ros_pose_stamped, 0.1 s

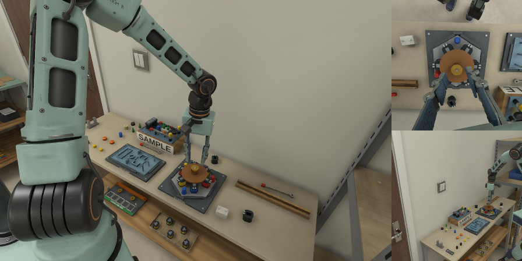R 420 116 977, 0 0 -100, -62 78 0, 42. Base. Camera 58 -297 1467, 54 63 -56, 78 -62 6
pose: {position: {x: 0.4200, y: 0.1159, z: 0.9773}, orientation: {x: -0.329, y: 0.944, z: 0.001, w: 0.002}}
gripper: {position: 0.0419}
base: {forward: 0.0000, left: 0.0000, turn_left: 0.000}

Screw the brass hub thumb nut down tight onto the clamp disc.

pose: {position: {x: 0.4094, y: 0.1117, z: 1.0163}, orientation: {x: -0.329, y: 0.944, z: 0.001, w: 0.002}}
gripper: {position: 0.0819}
